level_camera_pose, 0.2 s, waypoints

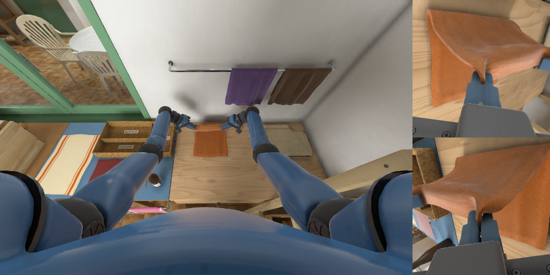R 114 769 560, -66 75 9, 75 66 8, 7. L -85 768 561, 66 75 9, 75 -66 -9, 3. Base. Head 0 58. Camera 1729, 0 85 53, 100 0 0
R528692390434575509575566508007 L479692390566575509575434491003 B500500500 E500500

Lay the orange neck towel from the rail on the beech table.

R529696385435576508576564507005 L479696385565576507576436494000
